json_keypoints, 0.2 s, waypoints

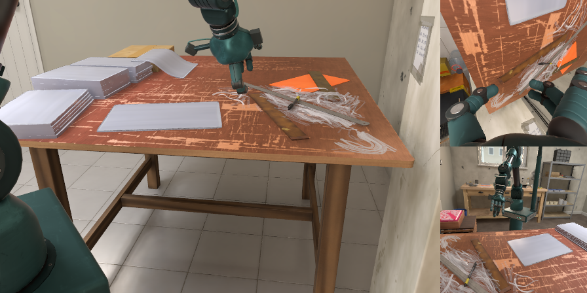R 627 187 162, 51 18 -84, 59 64 49, 53, tips 0 -37 133, 35 103 129, 12 34 134, -12 34 134, -35 103 129. Camera 50 -522 391, 52 75 -41, 81 -58 -2
{"arm": {"points": [565.6, 165.4, 263.3, 605.2, 163.8, 144.4, 647.9, 210.8, 180.3], "thumb": [0.0, -36.9, 133.5], "index": [34.5, 102.5, 129.3], "middle": [11.5, 34.2, 134.2], "ring": [-11.5, 34.2, 134.2], "little": [-34.5, 102.5, 129.3]}}

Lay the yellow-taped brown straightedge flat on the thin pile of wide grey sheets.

{"arm": {"points": [602.5, 162.0, 244.0, 646.8, 150.2, 127.6, 672.5, 210.9, 152.6], "thumb": [0.0, -36.9, 132.5], "index": [34.5, 102.5, 128.3], "middle": [11.5, 35.2, 134.2], "ring": [-11.5, 35.2, 134.2], "little": [-34.5, 102.5, 128.3]}}
